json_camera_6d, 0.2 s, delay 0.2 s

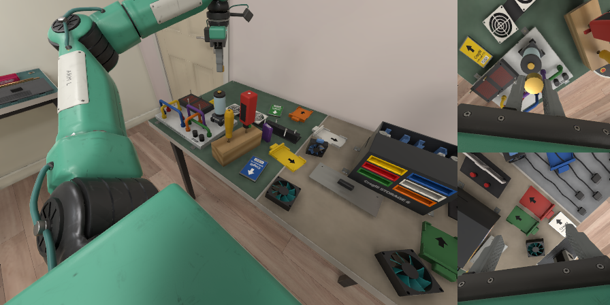R 614 81 186, 0 70 71, 13 71 -69, 96. L -31 -309 604, 0 70 71, -4 71 -70, 26. Base. Camera 474, 0 -70 -71
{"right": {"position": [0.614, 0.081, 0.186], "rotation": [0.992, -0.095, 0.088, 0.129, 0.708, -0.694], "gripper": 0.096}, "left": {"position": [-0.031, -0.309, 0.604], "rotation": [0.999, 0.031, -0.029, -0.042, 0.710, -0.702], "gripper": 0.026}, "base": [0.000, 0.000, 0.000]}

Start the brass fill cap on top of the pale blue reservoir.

{"right": {"position": [0.614, 0.081, 0.186], "rotation": [0.992, -0.094, 0.088, 0.129, 0.708, -0.694], "gripper": 0.096}, "left": {"position": [-0.039, -0.267, 0.657], "rotation": [1.000, 0.006, -0.004, -0.008, 0.710, -0.704], "gripper": 0.018}, "base": [0.000, 0.000, 0.000]}
